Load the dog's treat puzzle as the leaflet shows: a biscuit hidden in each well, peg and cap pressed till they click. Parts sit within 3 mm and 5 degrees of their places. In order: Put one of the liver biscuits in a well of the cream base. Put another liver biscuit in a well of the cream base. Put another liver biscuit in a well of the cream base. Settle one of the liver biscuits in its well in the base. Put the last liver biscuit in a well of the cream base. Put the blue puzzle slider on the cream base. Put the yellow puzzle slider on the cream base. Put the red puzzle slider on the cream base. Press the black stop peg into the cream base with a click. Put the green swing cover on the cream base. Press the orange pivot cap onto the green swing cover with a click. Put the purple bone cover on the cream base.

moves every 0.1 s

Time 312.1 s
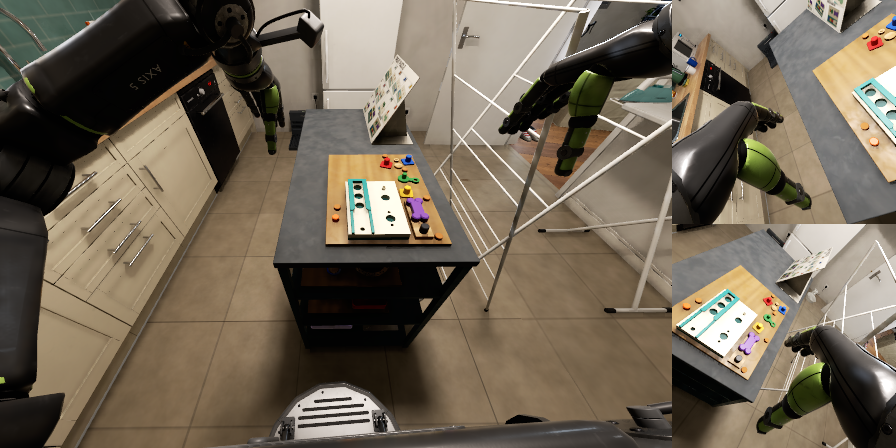C547 R571538327500600500493499600096t515488623i521606624m504606625r487607622l472604602e615501240 L469551362500600499507499400096t515512623i521394624m504394625r487393622l472396602e411533301 E496547

R499499499 L499499499
B500501499
B500504495
B499508489
B499512484
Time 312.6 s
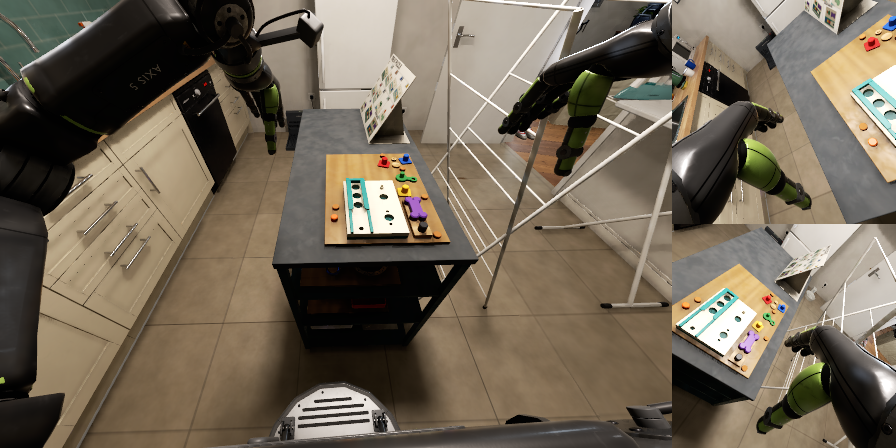C547 R571538327499600500493500600096t515488623i521606624m504606625r487607622l472604602e615501240 L469552362499600499507499400096t515512623i521394624m504394625r487393622l472396602e411533300 E496547

B499516479
B498520474
B498524468
B498528464
B498531459
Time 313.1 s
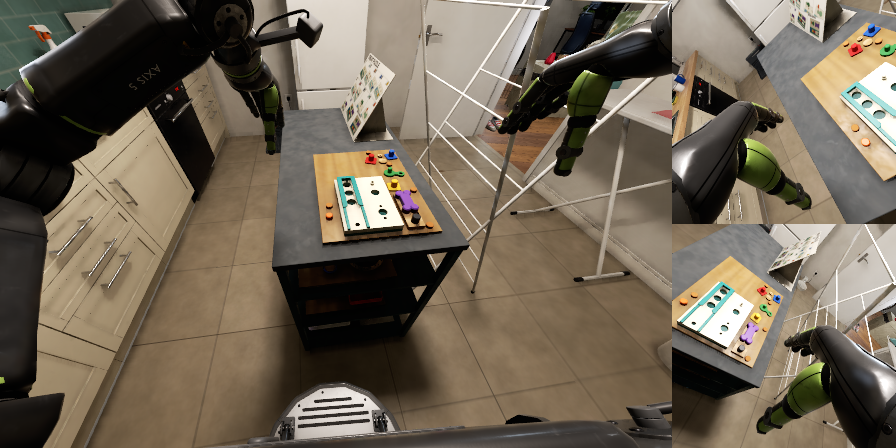C547 R571538327499600500493500600096t515488623i521606624m504606625r487607622l472604602e616500242 L469551362499600499507499400096t515512623i521394624m504394625r487393622l472396602e411533299 E496547

B498535454
B498538450
B498541446
B498544442
B498547438
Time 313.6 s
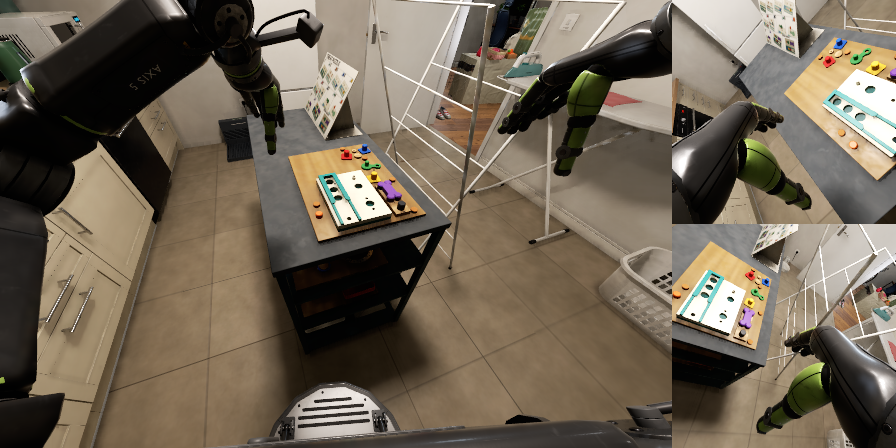C547 R571538327499600500493500600096t515488623i521606624m504606625r487607622l472604602e617500243 L469551362499600499507499400096t515512623i521394624m504394625r487393622l472396602e411533299 E496547

B498550434
B498552431
B498555428
B498557425
B498559422
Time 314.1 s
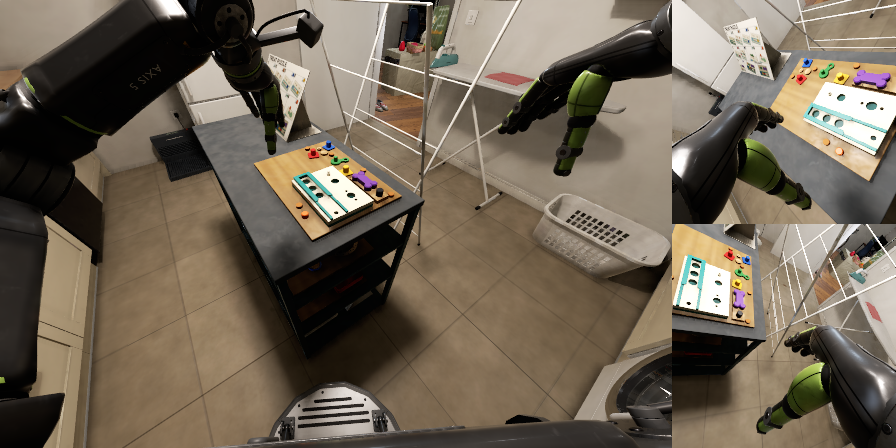C547 R571538327499600500493499600096t515488623i521606624m504606625r487607622l472604602e618501244 L469551362499600499507499400096t515512623i521394624m504394625r487393622l472396602e412533299 E496547

B498561420
B498562418
B498563417
R499499500 B499564416
B499565414
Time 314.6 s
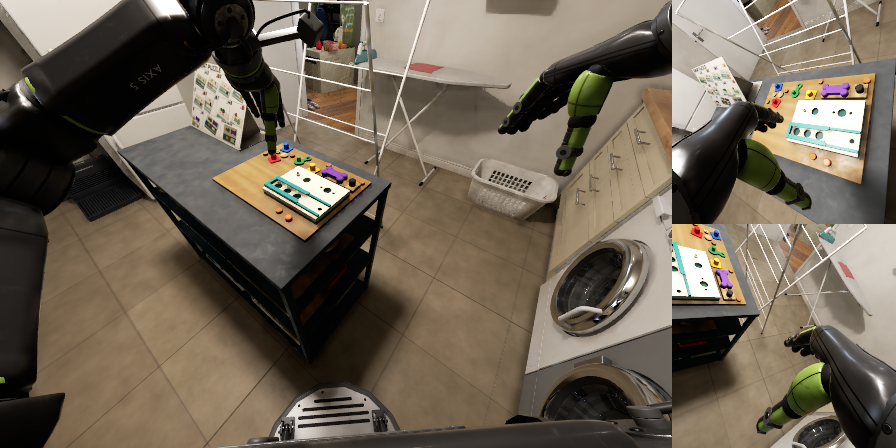C547 R571538327499600501493499600096t515488623i521606624m504606625r487607622l472604602e618501245 L469551362499600499507500400096t515512623i521394624m504394625r487393622l472396602e412533299 E496547

B499566413
B498565414
B498566414
B498565414
B499565414
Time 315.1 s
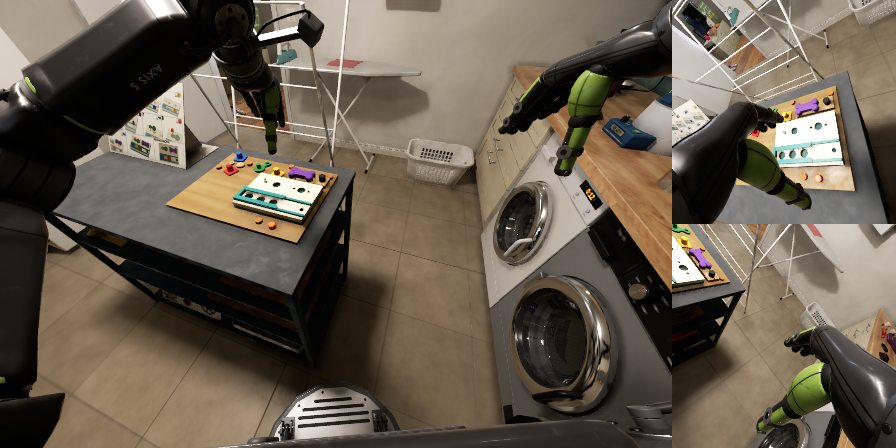C547 R571537327499600501493499600096t515488623i521606624m504606625r487607622l472604602e618501245 L469551362499600499507499400096t515512623i521394624m504394625r487393622l472396602e412533299 E496547

B499564415
B499564416
B498561419
B498560420
B498559423
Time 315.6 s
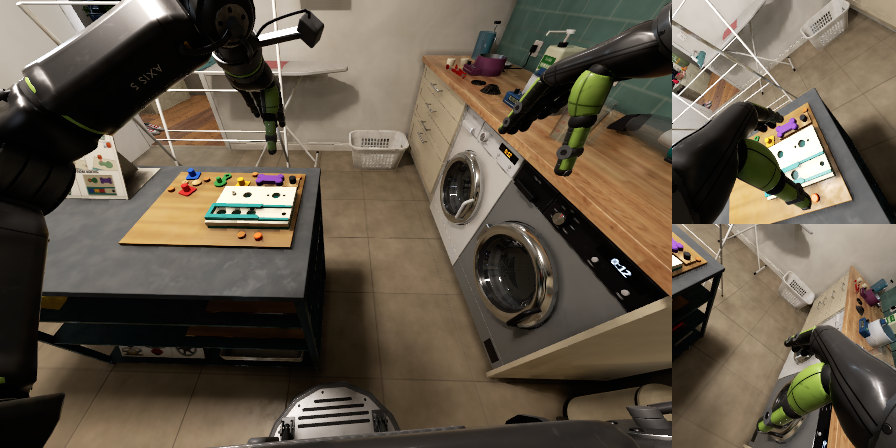C547 R571538327500600501493499600096t515488623i521606624m504606625r487607622l472604602e616501240 L469551362499600499507499400096t515512623i521394624m504394625r487393622l472396602e411533301 E496547

B498557426
B498554429
B498552431
B498550434
B498547438
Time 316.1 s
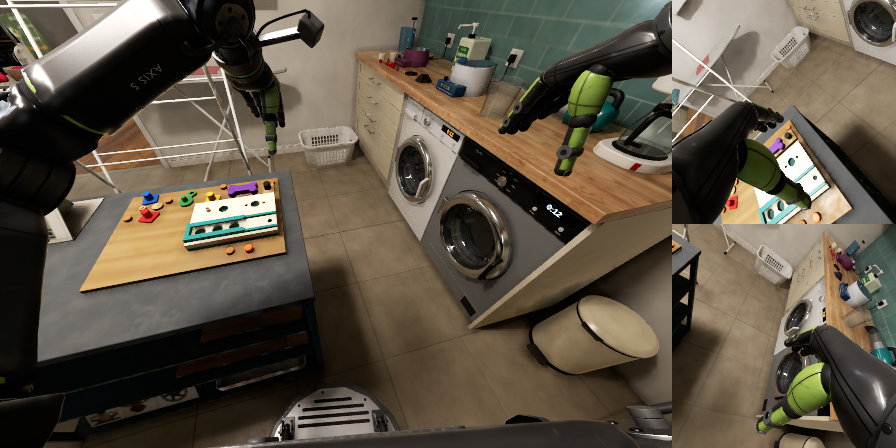C547 R571538327500600501493499600096t515488623i521606624m504606625r487607622l472604602e618501243 L469551362499600499507499400096t515512623i521394624m504394625r487393622l472396602e412533299 E496547

B498543443
B498540447
B498538450
B498534455
B498530460
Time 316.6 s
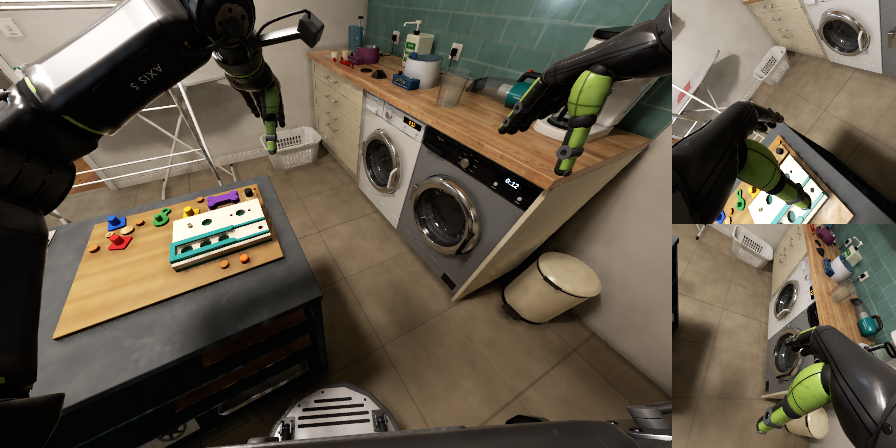C547 R571537327500600500493500600096t515488623i521606624m504606625r487607622l472604602e617501242 L469552362500600499507499400096t515512623i521394624m504394625r487393622l472396602e412533300 E496547

B498527465
B498523469
B498519475
B499515480
B499512485
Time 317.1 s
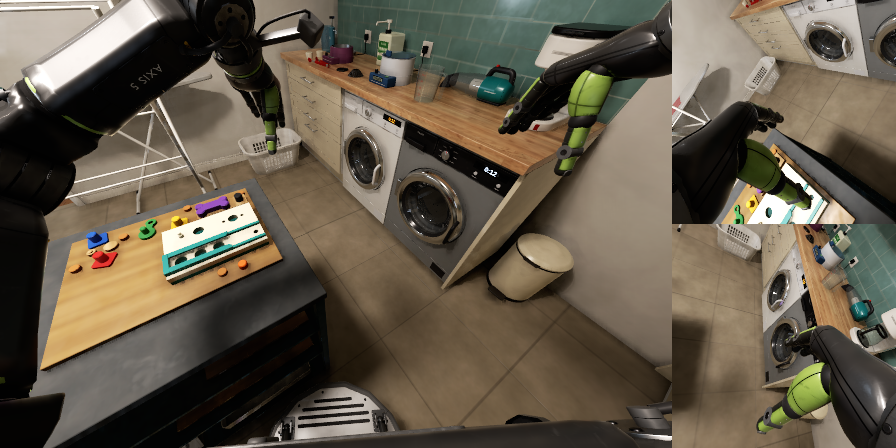C547 R571537327500600500493499600096t515488623i521606624m504606625r487607622l472604602e616501241 L469551362500600499507499400096t515512623i521394624m504394625r487393622l472396602e412533300 E496547

B499507490
B500503496
hold
hold
hold
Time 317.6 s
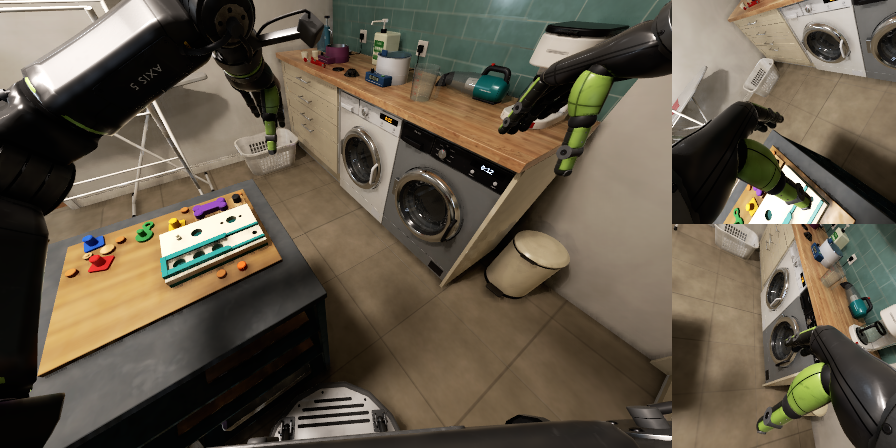C547 R571538327500600500493500600096t515488623i521606624m504606625r487607622l472604602e615501240 L469552362499600499507499400096t515512623i521394624m504394625r487393622l472396602e411533300 E496547

hold
hold
hold
hold
hold
E513499
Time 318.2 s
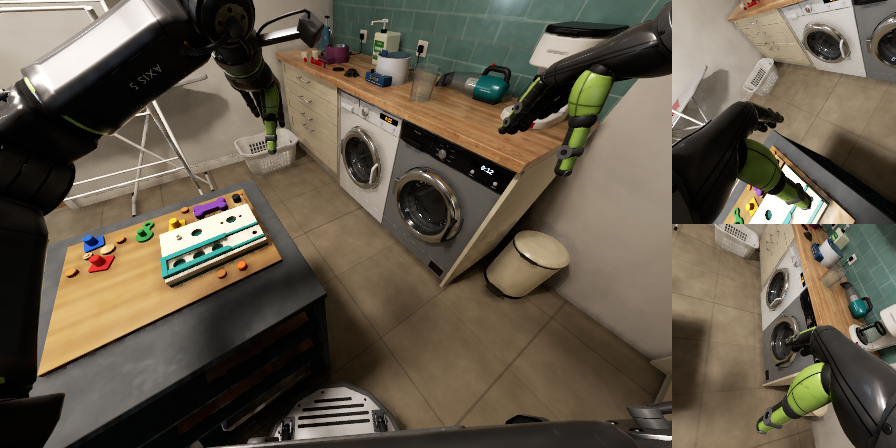C547 R571538327500600500493500600096t515488623i521606624m504606625r487607622l472604602e615501239 L470552362499600499506499400096t515512623i521394624m504394625r487393622l472396602e411533301 E496547

E540496
E574493
E604490
E623488
E627488
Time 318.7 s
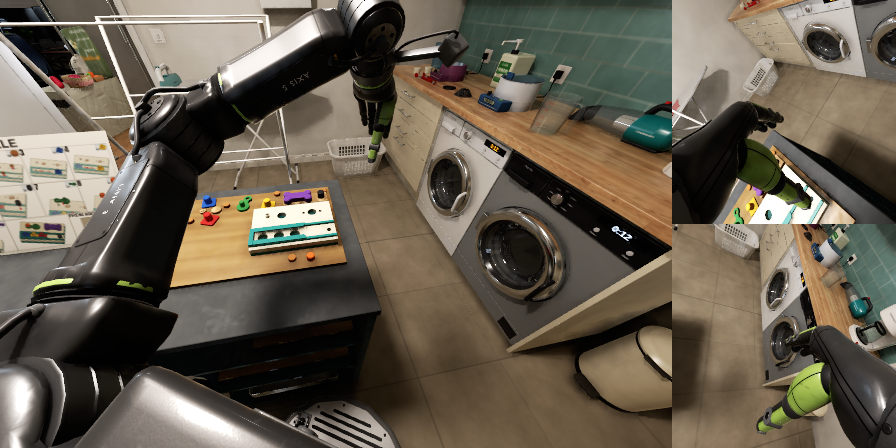C544 R602538292500600501532500595096t515488623i521606624m504606625r487607622l472604602e610501195 L522552363499600500468499405096t515512623i521394624m504394625r487393622l472396602e445534329 E519544

E615489
E589492
E553495
hold
hold
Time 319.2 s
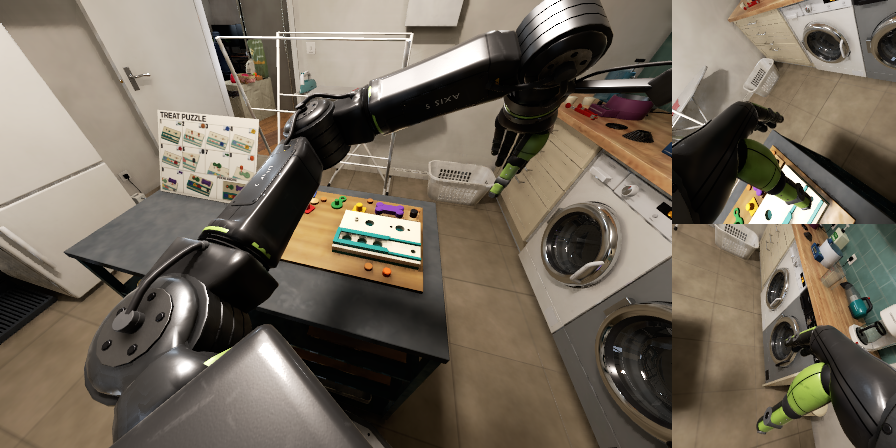C542 R619539242500600501569500572096t515488623i521606624m504606625r487607622l472604602e584502151 L577553341499600500430499428096t515512623i521394624m504394625r487393622l472396602e493535343 E544542

hold
hold
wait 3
L499499499499500499500
L499501497497500499500
L500503495494500498500
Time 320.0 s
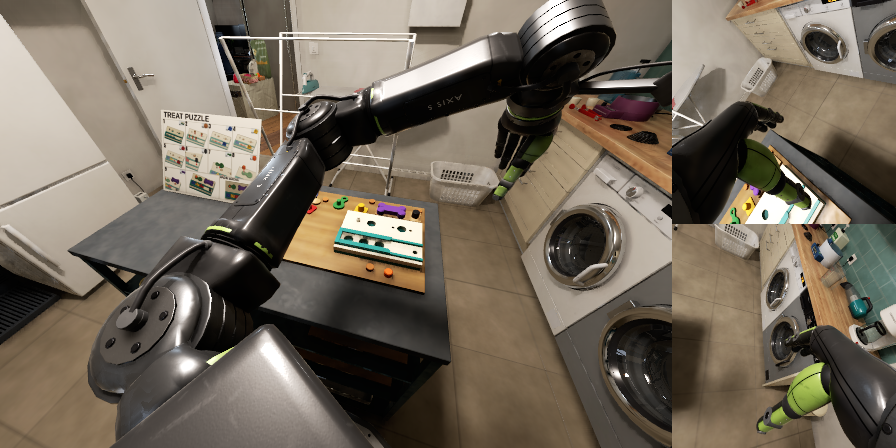C542 R619539241500600501570500571096t515488623i521606624m504606625r487607622l472604602e583502150 L578554339500600497430498429096t515512623i521394624m504394625r487393622l472396602e494535344 E545542

L501503492491501496500e494503503
L501504489488501495500e492504504
L502504486485500494500e493506504
L502504483481499493500e491509505
L502502480478499492500e491508505
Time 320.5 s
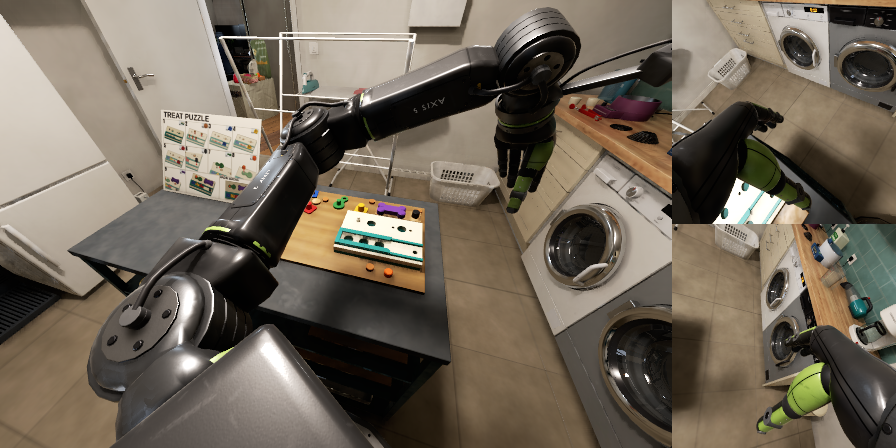C542 R619539241500600501570500571096t515488623i521606624m504606625r487607622l472604602e583502150 L580556332509596474429488431096t515512623i521394624m504394625r487393622l472396602e490538346 E545542

L502499478475498491500e488510506
L501495476472497491500e487511506
L499490476468496491500e486512506
L498485477464495492500e484513506
L497478479461493492500e482514506
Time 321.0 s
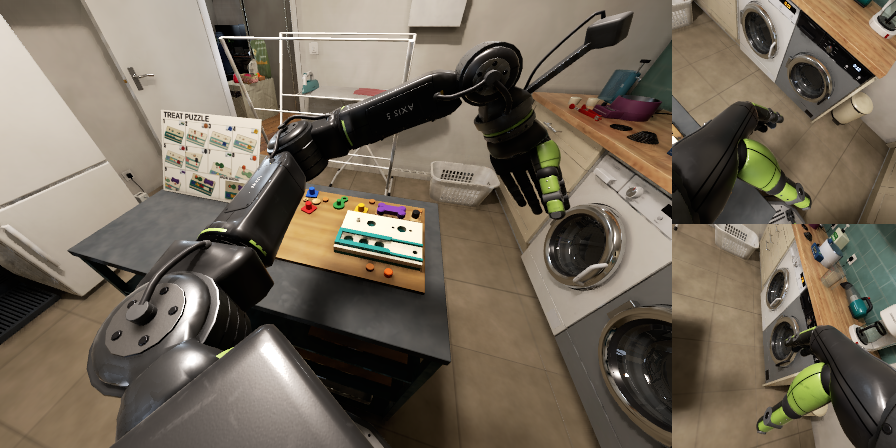C542 R619539241500600501570500571096t515488623i521606624m504606625r487607622l472604602e583502150 L582550316529559424430459442096t515512623i521394624m504394625r487393622l472396602e483544349 E545542

L496472483458492493500e482513505
L494466489455491494500e479515505
L492461498452490496500e480514504
L490457507450490497500e477515504
Re500500500 L489458517448490498500e476515503
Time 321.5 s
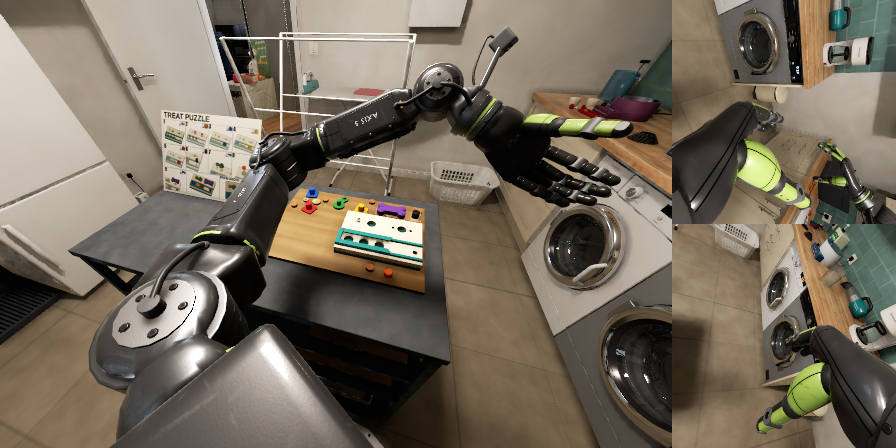C542 R619540241500600501570500571096t515488623i521606624m504606625r487607622l472604602e584503150 L580528314547479414433429480096t515512623i521394624m504394625r487393622l472396602e473553351 E545542

L487457529445489499500e473512502
L486464540443490502500e474514501
L484466550441490502500e473514499
L483477558441490503500e473514498
L481488564441491504500e473511497
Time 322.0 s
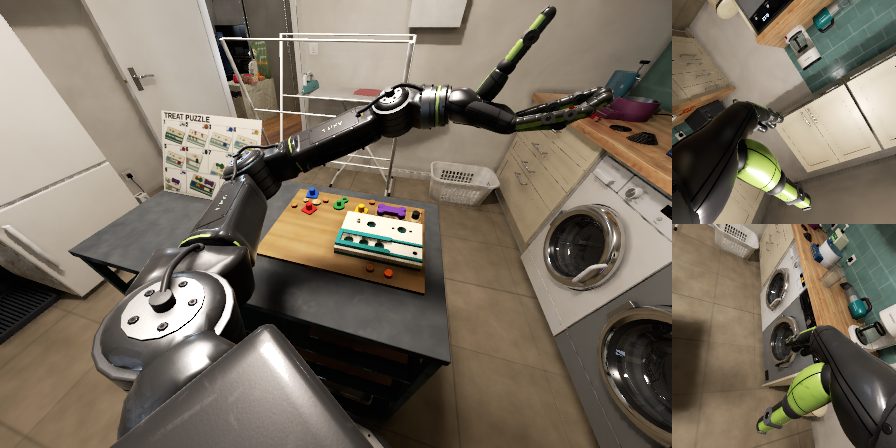C542 R619540241500600501570499571096t515488623i521606624m504606625r487607622l472604602e584502150 L573509343561422487433440544096t515512623i521394624m504394625r487393622l472396602e459558351 E545542

L479502567440492504500e473511496
L477510567440491503500
L475522565440491503500
L473532561441491503500
L470539556443490503500
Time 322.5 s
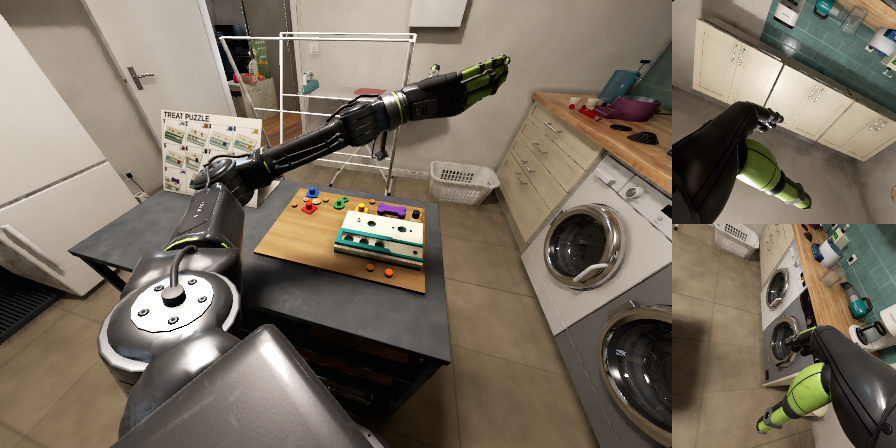C542 R619539241500600501570500571096t515488623i521606624m504606625r487607622l472604602e584502150 L560521381559463571424504565096t515512623i521394624m504394625r487393622l472396602e444562348 E545542

L467543551445488502500e478500493
L464544545447486501500
L461544538450485501500
L458541531454484501500
L457540522456484501500
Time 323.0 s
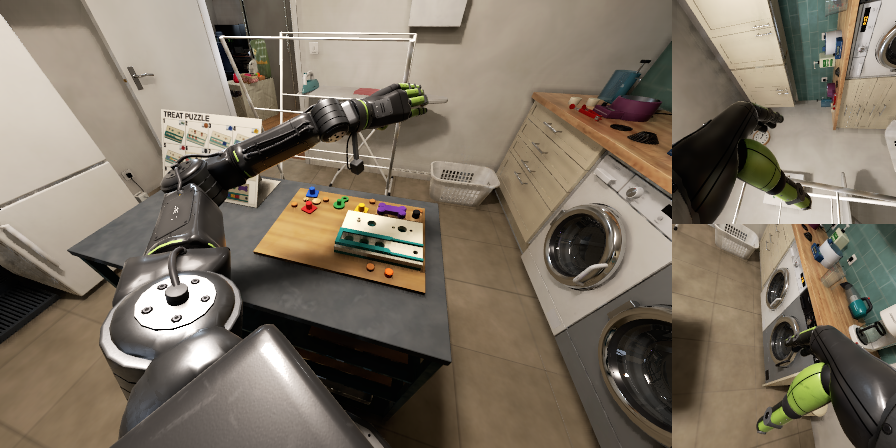C542 R619539241500600501570500571096t515488623i521606624m504606625r487607622l472604602e584502150 L540546402539536585413544521096t515512623i521394624m504394625r487393622l472396602e432560344 E545542

L458538514459485502500
L458536507462485503500
L459534501465486504500
L460532495469487505500e485491492
L462529492472489505500e486491492
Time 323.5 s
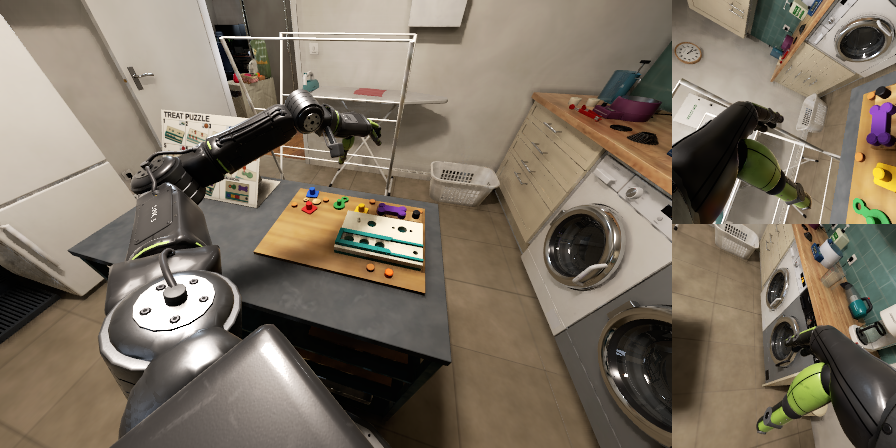C542 R619540241500600500570500571096t515488623i521606624m504606625r487607622l472604602e584503150 L514570402514588545413532464096t515512623i521394624m504394625r487393622l472396602e424557339 E545542

Re500500500 L465526489475490506500e488493492
L468523487477492506500e490497494
L472517487480494505500e491498495
L476514487483495504500e493498495
L480511488487496504500e493498495
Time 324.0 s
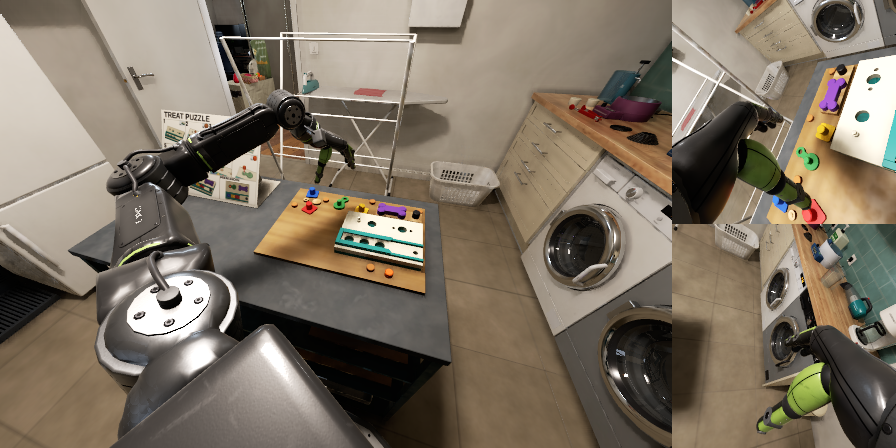C542 R619539241500600500570500571096t515488623i521606624m504606625r487607622l472604602e584502150 L498581394502600509417507445096t515512623i521394624m504394625r487393622l472396602e418554335 E545542

L485508490490497503500e495499496
L490504493493498502500e497499498
L495502496495499501500e499500499
L499500498e500500500
Le500500500
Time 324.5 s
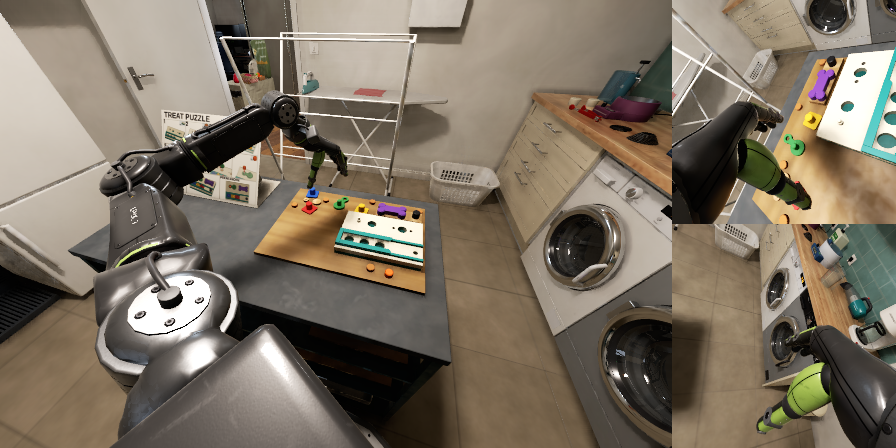C542 R619540241500600500570500571096t515488623i521606624m504606625r487607622l472604602e584502150 L494584391500600500418500442096t515512623i521394624m504394625r487393622l472396602e417554334 E545542

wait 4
L501498499
hold
hold
hold
Lm500501500
Li498500500m500515500r500508501l500502501
Li496500500m500547485r500538496l502520507
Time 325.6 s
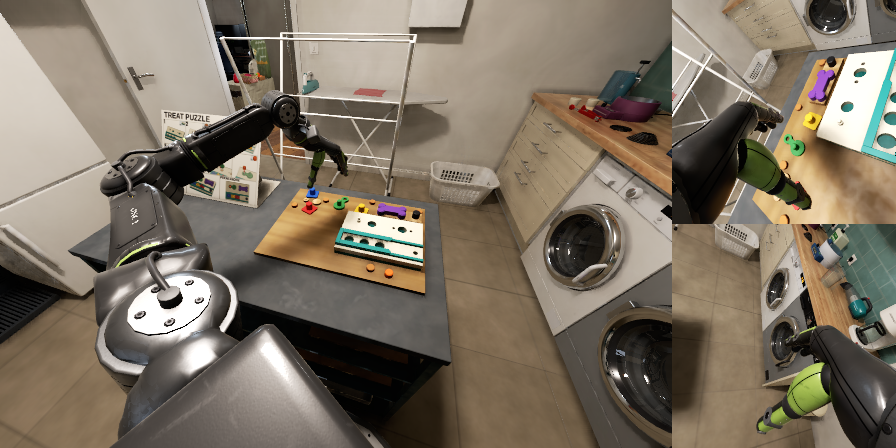C542 R619540241500600501570500571096t515488623i521606624m504606625r487607622l472604602e584502150 L494583391500600500418500442096t515512623i521394624m504397625r487395622l472396602e417554334 E545542

Li495500500m501556465r502563471l505552498
Li496500500m502544453r502555450l507563471
Lm502519463r502529451l505543452
Lr501506472
hold
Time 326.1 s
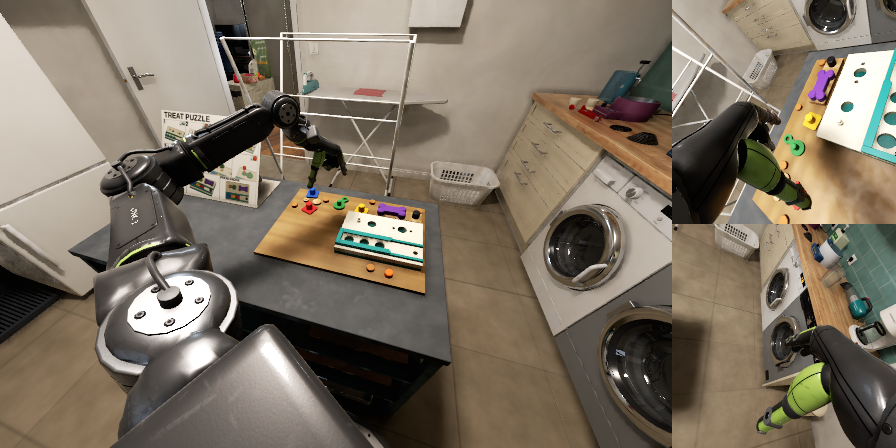C542 R619540241500600501570500571096t515488623i521606624m504606625r487607622l472604602e584502150 L494583391500600500418500442072t515512623i515395624m506456576r489460570l478462565e417554334 E545542

Lr501499497
L497501501t500489501i500517501r500499498l501500498
L490505506501502500500
L484508510501504500500t500486501i500515501r500500499
L481508511500505500500t500488500i500513500
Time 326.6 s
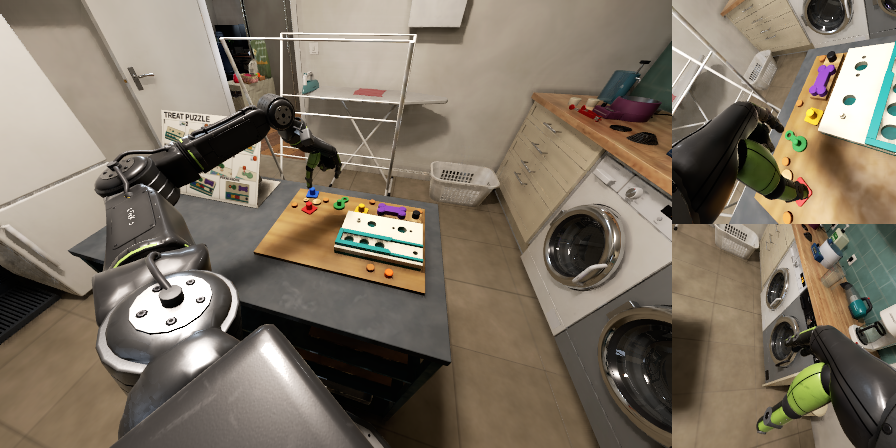C542 R619540241500600501570500571096t515488623i521606624m504606625r487607622l472604602e584502150 L491585393500600500417500444054t515502624i515410625m506457575r490460566l479461560e415554333 E545542

L481509510500504500500t500487500i500513500
L482509510500504499500t500487500i500512500
L482508511500504499500t500488500i500505500
L482509511500504500500t500490500i500504500
L482509510501504500500t500494500i500508499m500500499r500500499l500500499
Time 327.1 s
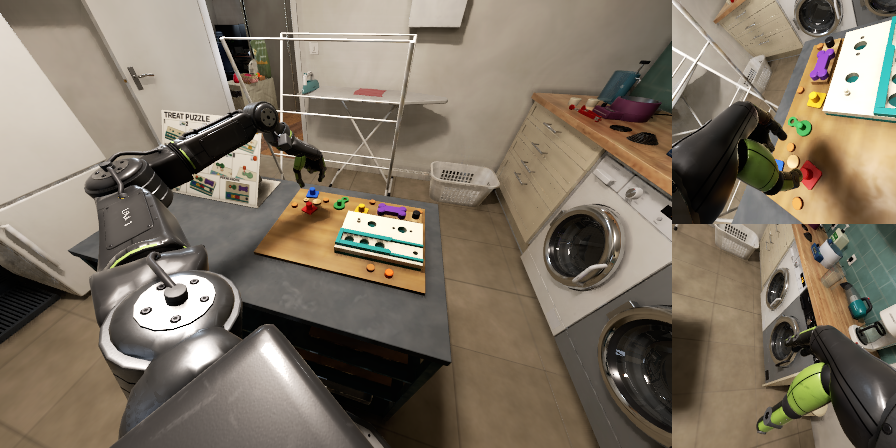C542 R619539241500600501570499571096t515488623i521606624m504606625r487607622l472604602e584502150 L480591400501600500412501452027t515483624i515425625m506457575r490460566l479461560e413553332 E545542

L482508510501505500500t500499500i500503500r499500500
L482508510500505500500t500496499i500505499r500500499
L483509510500504500500t501484497i501514497m500500497r500500498l500499498
L483510510500504500500t500496499i500503499m500499500r501500500l501500500
L484512510500504500500t500503501i500495501m500500501r500500501l500500501
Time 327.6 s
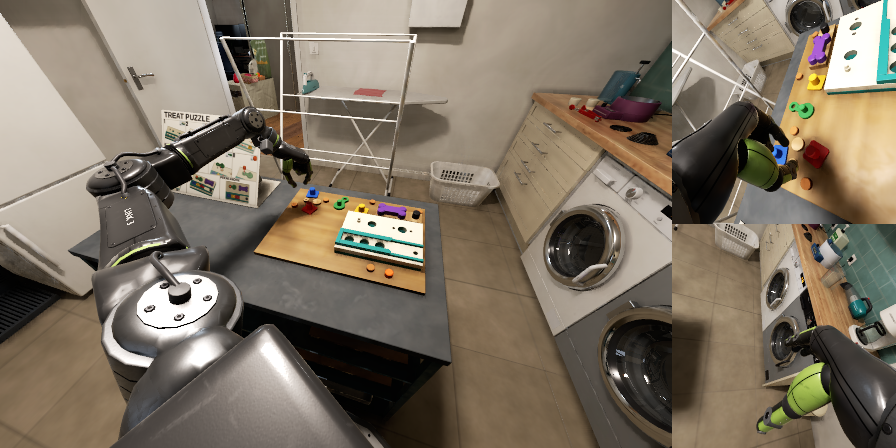C542 R619539241500600501570499571096t515488623i521606624m504606625r487607622l472604602e584502150 L470596406502600501409502459008t516471623i516438623m506457572r490460564l479461558e414554332 E545542

L485514509500503500500i499489502
L486516508500503500500
L489520506501503500500
L491524505501502500500
L494525503500501500500
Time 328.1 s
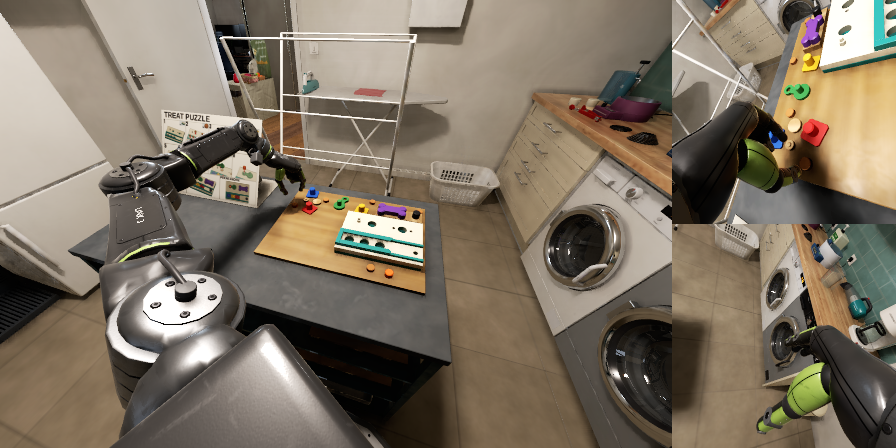C542 R619539241500600501570499571096t515488623i521606624m504606625r487607622l472604602e584502150 L463606410503600501407503464022t515479625i515427625m506457574r490460566l478461560e416556334 E545542

L497523501500501500500
L500516500
L500506499
hold
hold
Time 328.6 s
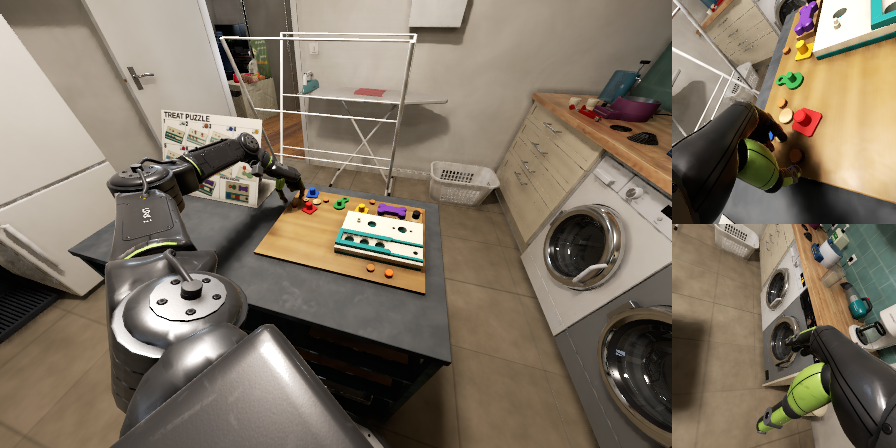C542 R619540241500600500570500571096t515488623i521606624m504606625r487607622l472604602e584502150 L462614410503600501406503465022t515479625i515427625m506457574r490460566l478461560e417557334 E545542

hold
L501506500
L502513501t500498500
L502515500t500494499i500504499m500500499r500500499l501500499
L501511500t500494500i500504500m500499500r500500501l501500500
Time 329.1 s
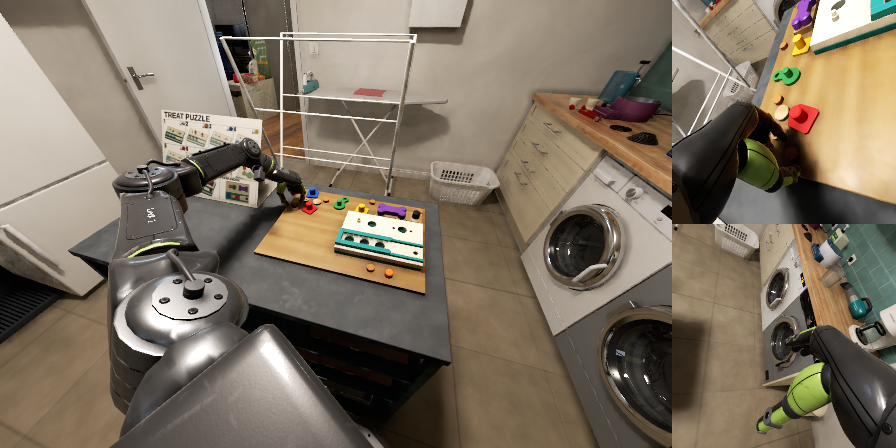C542 R619539241500600500570499571096t515488623i521606624m504606625r487607622l472604602e584502150 L462618411503600501406503465020t515477624i515428625m506457574r490460566l479461560e418558335 E545542

L501507499t500495500m500500501r500500501
L501503499t500497500i500503500m500500501r500500501
Lt500496500i500504500
Lt500496500
L502503500t500496500i499503500
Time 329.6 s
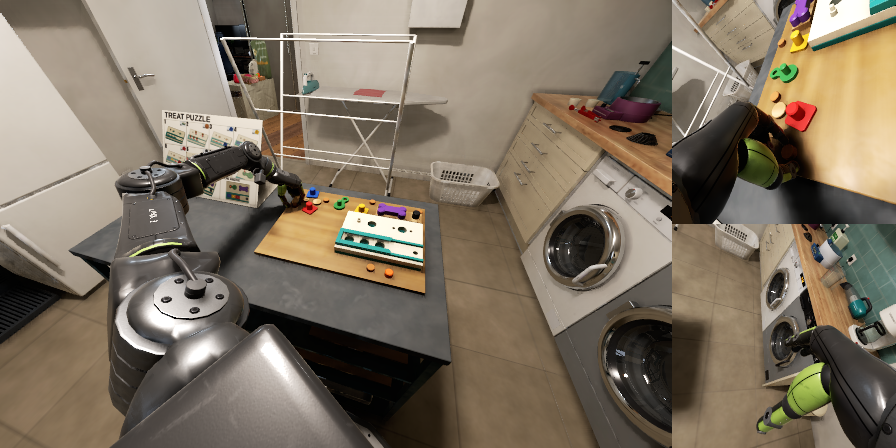C542 R619540241500600501570499571096t515488623i521606624m504606625r487607622l472604602e584502150 L462620411503600501406503465013t515473625i515433625m506457574r490460567l479461560e418559336 E545542

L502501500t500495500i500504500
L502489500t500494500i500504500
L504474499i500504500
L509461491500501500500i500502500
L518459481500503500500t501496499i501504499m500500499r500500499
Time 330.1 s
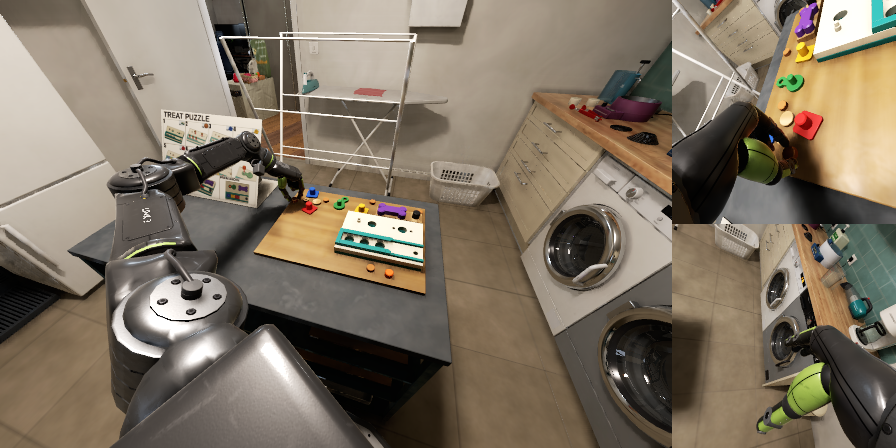C542 R619539241500600500570500571096t515488623i521606624m504606625r487607622l472604602e584502150 L463613410503600501406503465007t515469625i515437626m506457574r490460567l479461560e416557333 E545542

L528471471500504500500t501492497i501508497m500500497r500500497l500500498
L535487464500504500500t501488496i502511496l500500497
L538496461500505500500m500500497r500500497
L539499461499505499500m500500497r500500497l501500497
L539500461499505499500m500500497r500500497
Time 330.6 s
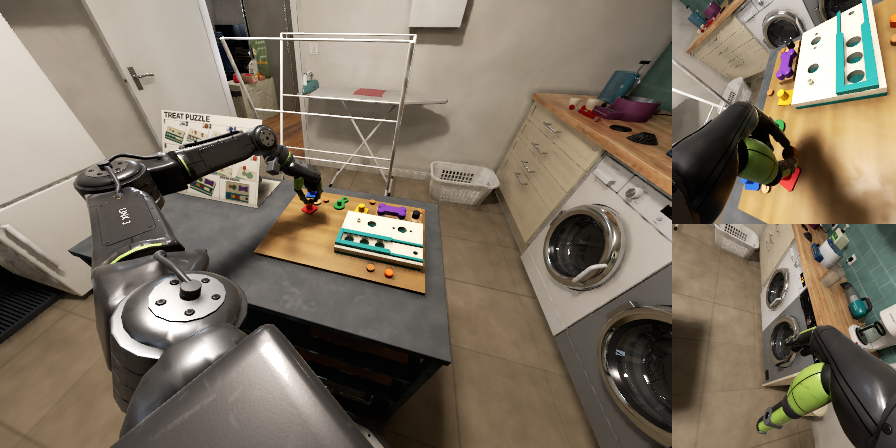C542 R619539241500600500570500571096t515488623i521606624m504606625r487607622l472604602e584502150 L482603391502600500404502474005t515467624i516438625m506456571r490460563l479461557e411553329 E545542

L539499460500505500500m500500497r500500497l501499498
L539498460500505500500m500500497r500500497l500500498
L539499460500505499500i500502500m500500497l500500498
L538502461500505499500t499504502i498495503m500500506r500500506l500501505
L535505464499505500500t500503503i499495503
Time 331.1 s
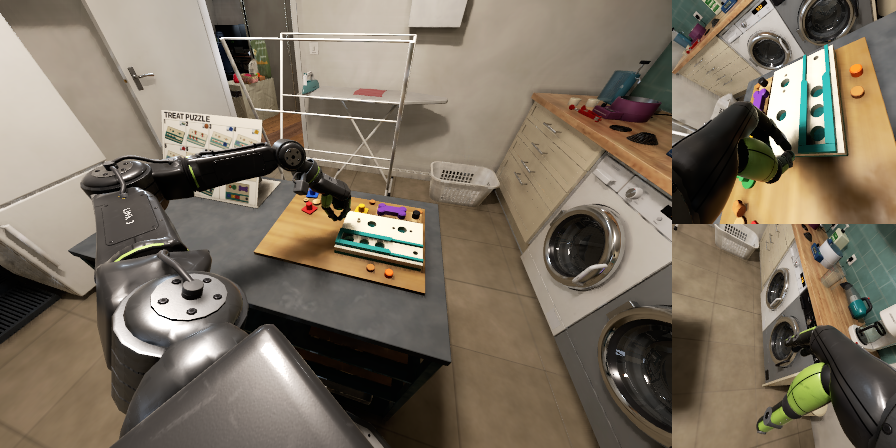C542 R619540241500600500570500571096t515488623i521606624m504606625r487607622l472604602e584502150 L502604370503600500402503483000t515459622i517445623m507457567r491460560l479461554e413554331 E545542

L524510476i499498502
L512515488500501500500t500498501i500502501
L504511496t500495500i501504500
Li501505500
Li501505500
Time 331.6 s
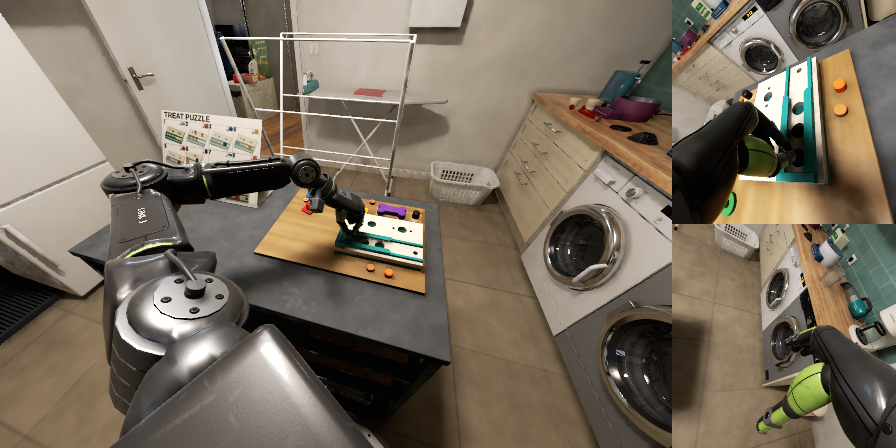C542 R619540241500600500570500571096t515488623i521606624m504606625r487607622l472604602e584502150 L509609363502600500401502485000t515458625i517445626m507456574r490460566l479461559e416556333 E545542

hold
L498494506501502500500t500502500i499500500
L495487515503505500500t500511500i499491500
L490489528506509499500t500517500i498483500
L486495539508513498500t500518499i499483499
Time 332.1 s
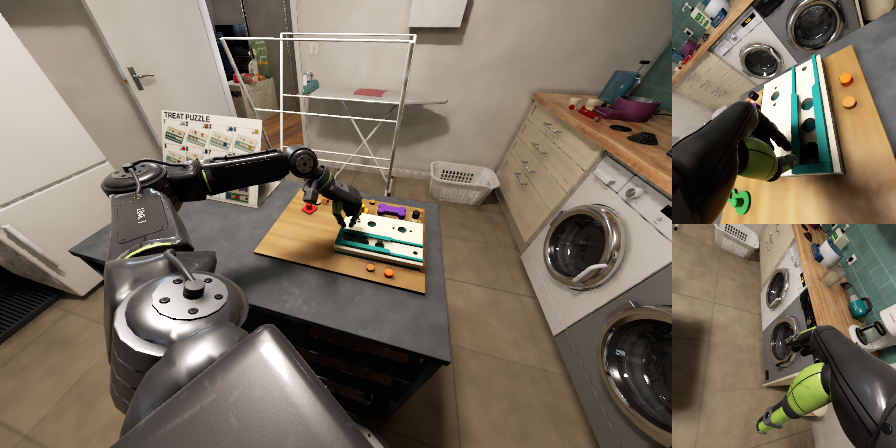C542 R619540241500600501570499571096t515488623i521606624m504606625r487607622l472604602e584502150 L507606370503600504400503493004t515467625i516440626m507456574r490460566l479461559e416556334 E545542

L483499545509514498500i499488499
L483500546510515499500
L483500546510515499500t500502500
L483500545510515498500i500499500
L483500546510515498500
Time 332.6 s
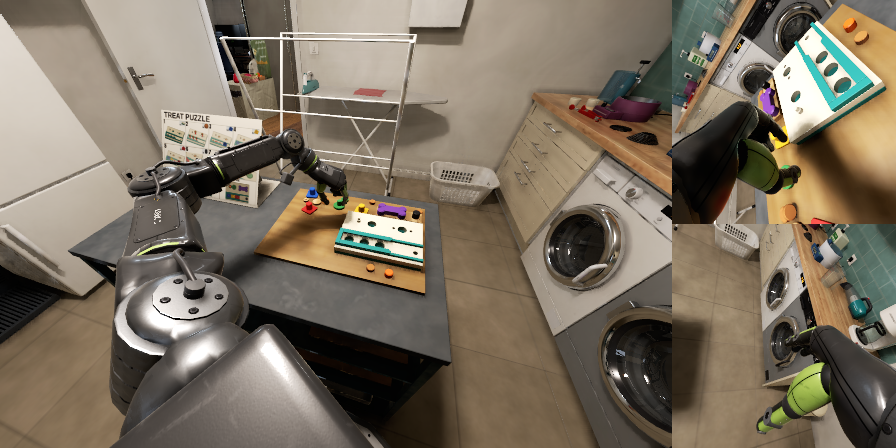C542 R619540241500600501570499571096t515488623i521606624m504606625r487607622l472604602e584502150 L499606393509598518402506518022t515479624i515428626m507456574r490460566l479461559e423561338 E545542

L483501546511515499500
L484506542510514499500
L486512537508512500500
L491517524506508500500
L496519511
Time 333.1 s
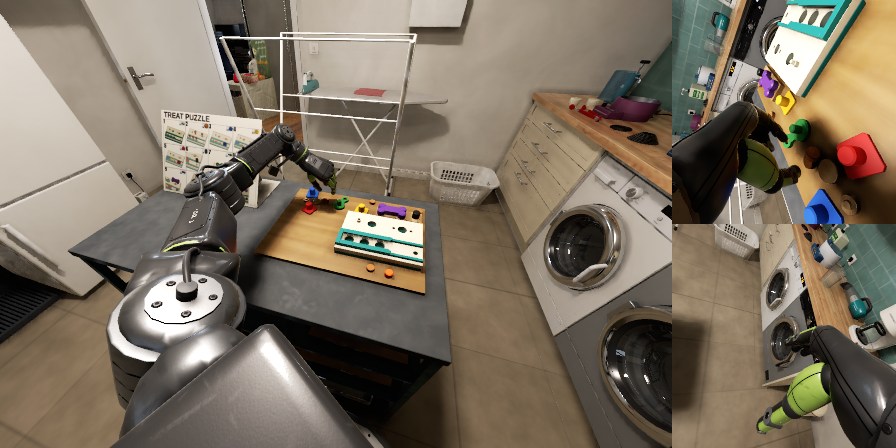C542 R619540241500600500570500571096t515488623i521606624m504606625r487607622l472604602e584502150 L491610416520593530411505544022t515479624i515428626m507456574r490460566l479461559e440566346 E545542

L498513503502501501500
L499504500
hold
hold
hold
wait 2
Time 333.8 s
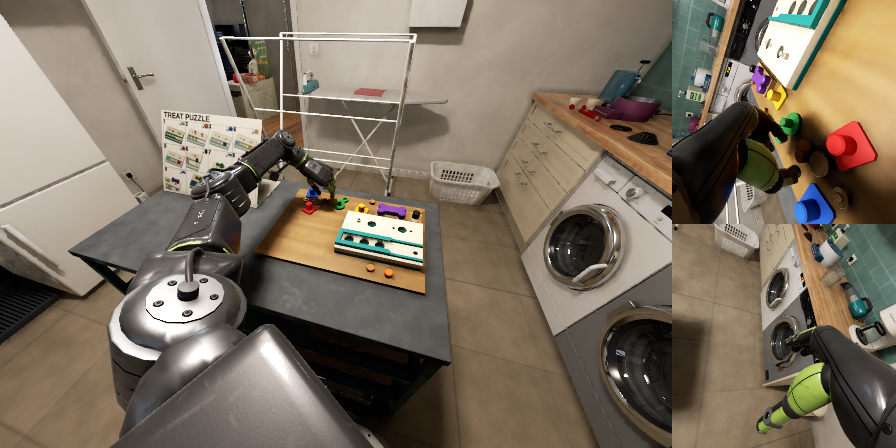C542 R619540241500600500570500571096t515488623i521606624m504606625r487607622l472604602e584502150 L490614418520593532411503545022t515479624i515428626m507456574r490460566l479461559e441568346 E545542

L500498499
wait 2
L500503500502504499500t500497500i500502500
L499509500504507497500t500496499i500505499
L500513500504506497500t500499500i500501500
L500513500502504499500t500496499i500505499r500500499
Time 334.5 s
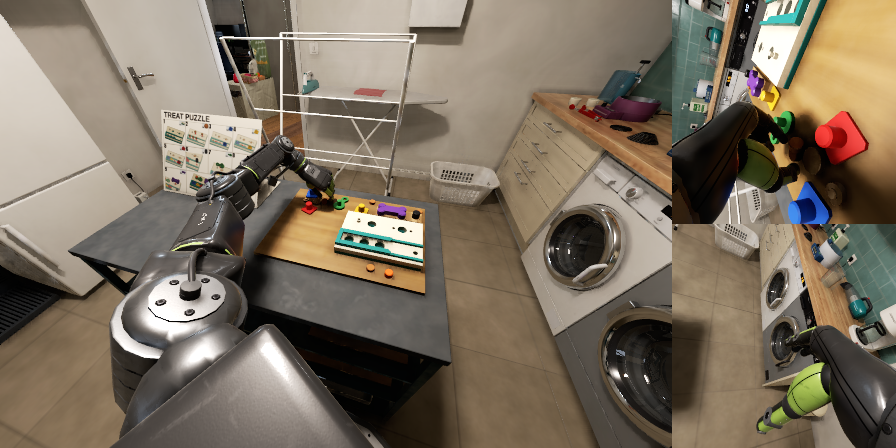C542 R619540241500600500570500571096t515488623i521606624m504606625r487607622l472604602e584502150 L490618418525591534415504552018t515476624i515430625m507456574r490460566l479461559e443569346 E545542

L500509499501502500500t500498500i500504500r499500500
L500504499t500497500
L500502499i500503501
L501502499t501498501i500504501
Lt501497501i500505500
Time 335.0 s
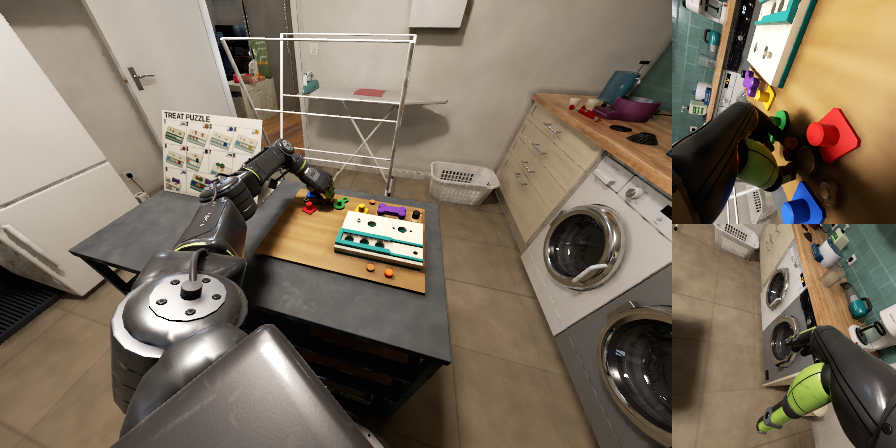C542 R619540241500600501570499571096t515488623i521606624m504606625r487607622l472604602e584502150 L490619419525590535415503553013t514474624i515436626m507456574r490460566l479461559e444570347 E545542

Li500507500
L502501501t502495500i501507500
L503499503t502494500i501506500
L504499505t502496499i501504498
L504499506t501492498i501508497m500500499r500499499l500499499
